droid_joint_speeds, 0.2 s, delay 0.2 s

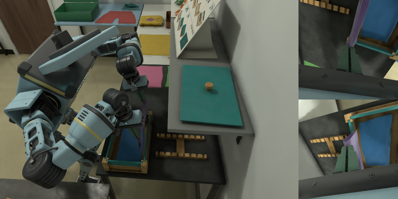R joints 139 56 -82 112 92 -96 -37, 519 -276 215, 29 1 -96, -95 -5 -29, 2. L joints 139 2 -81 87 -92 100 -4, 508 -58 215, 29 2 -96, -95 -4 -29, 2. Torso joints 306. Base. Camera 658 -769 910, -12 71 -70, 99 14 -3

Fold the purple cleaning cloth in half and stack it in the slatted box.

[0.03, 0.01, -0.03, 0.00, 0.01, 0.01, -0.01, 0.99, 0.00, -0.01, 0.00, 0.00, 0.00, 0.00, 0.00, 0.99, -0.001, 0.000, 0.000, 0.00]
